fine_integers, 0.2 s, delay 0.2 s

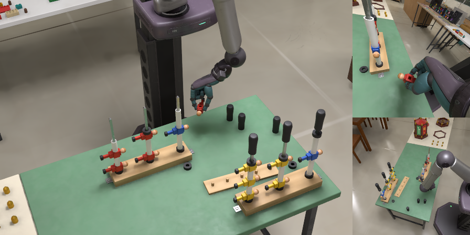R 427 -56 124, 24 -19 -95, -64 -77 -1, 8, tips 15 29 124, 16 61 126, 7 45 63, -10 43 56, -22 42 51. Base. Camera 1781 -709 1464, -68 28 -68, 41 91 -4
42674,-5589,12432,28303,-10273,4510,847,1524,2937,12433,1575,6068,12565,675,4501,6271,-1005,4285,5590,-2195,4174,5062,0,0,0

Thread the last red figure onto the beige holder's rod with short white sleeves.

41166,-16869,21364,30890,-1547,4920,0,1722,4732,11916,1849,4333,11949,672,4502,6260,-1017,4308,5578,-2124,4094,5127,11,-14,1
